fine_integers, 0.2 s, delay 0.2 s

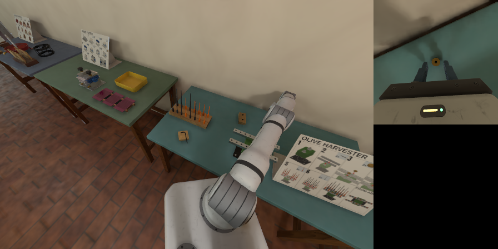R 599 -596 30, 12 -18 -98, -81 -59 1, 40. Base. Camera -1 141 808, 61 -7 -79, -12 -99 0
59862,-59608,2970,26964,-13712,2870,4033,0,0,0

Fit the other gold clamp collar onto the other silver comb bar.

59986,-59890,1330,26965,-13729,2892,4033,-18,0,1
